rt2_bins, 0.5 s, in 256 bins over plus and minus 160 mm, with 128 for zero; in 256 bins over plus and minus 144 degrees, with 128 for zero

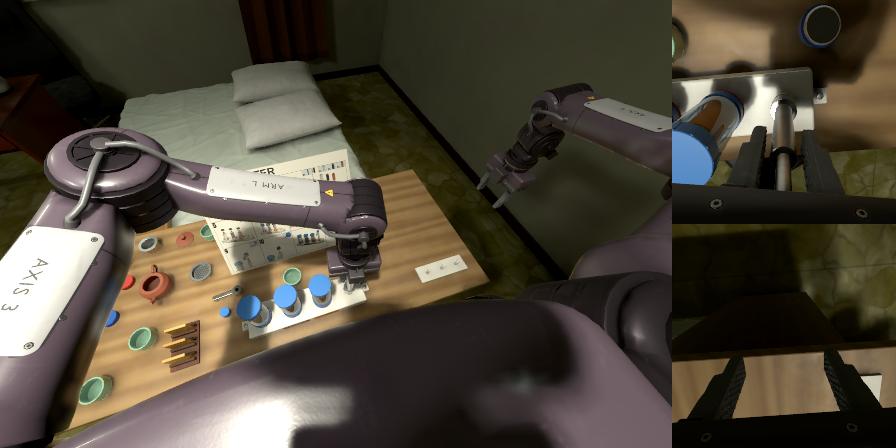R 414 -615 929, 0 0 -100, -100 0 0, 66. L 307 -126 917, 0 0 -100, -19 -98 0, 29. Base. Camera 122 -27 1482, 51 -17 -84, -31 -95 0

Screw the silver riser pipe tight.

0 128 128 128 128 128 128 102 128 128 128 128 128 184 188 128 128 128
